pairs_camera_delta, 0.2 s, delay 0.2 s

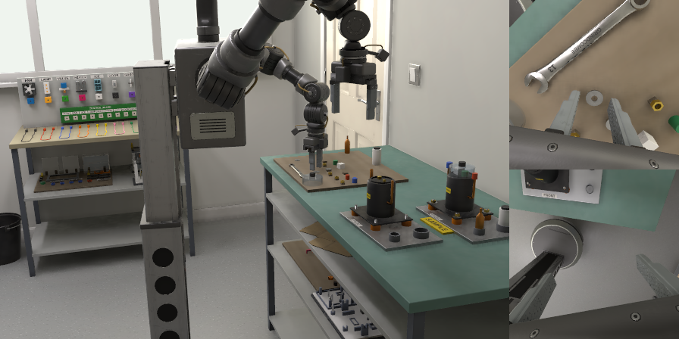R 243 -145 1464, 3 96 28, 59 21 -78, 110. L 238 -14 2290, 3 96 28, 59 -24 77, 39. Base. Camera 666, -3 -96 -28

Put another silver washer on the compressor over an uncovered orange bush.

R: position x=+0 y=+0 z=+0 | L: position x=+3 y=+9 z=+2 rotation rx=+0.0 ry=+0.0 rz=-0.1 | base forward=+0 left=+0 turn_left=+0.0
